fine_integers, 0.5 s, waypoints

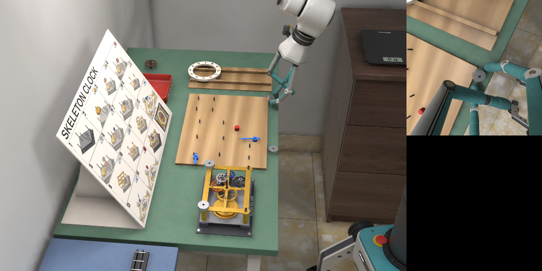R 408 -294 25, 33 -14 -93, -86 37 -36, 58, tips 0 53 154, 23 13 199, -23 13 199. Base. Camera 770 931 946, -10 -76 -65, -99 15 -2
40792,-29433,2544,-15966,24308,-4474,5796,0,5347,15413,2295,1326,19938,-2263,1312,19927,0,0,0

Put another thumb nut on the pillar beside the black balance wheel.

40991,-29559,1887,-15881,24380,-4492,5273,0,5353,15413,1895,1126,20038,-1863,1112,20027,7,-38,0
